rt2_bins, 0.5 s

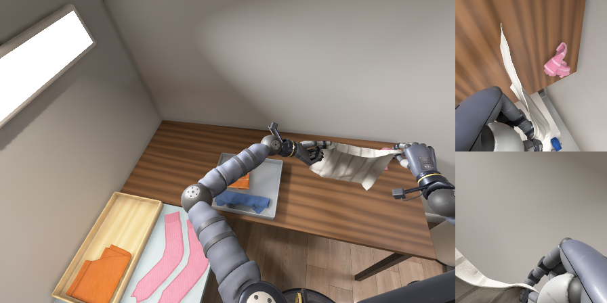R 619 -161 297, 73 14 -67, 66 13 74, 0, tips 16 40 124, 16 54 125, 7 45 63, -10 43 56, -22 42 51. L 626 55 294, 28 -94 21, -6 20 98, 0, tips 13 -39 125, 16 -52 126, 6 -45 63, -10 -43 56, -22 -42 51. Base. Camera 54 213 972, 58 24 -78, 21 -97 -14

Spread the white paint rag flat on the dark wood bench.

0 128 128 128 128 128 128 255 128 128 128 128 128 128 128 128 128 128 128 128 128 128 128 128 128 128 128 128 128 255 128 128 128 128 128 128 128 128 128 128 128 128 128 128 128 128 128 128
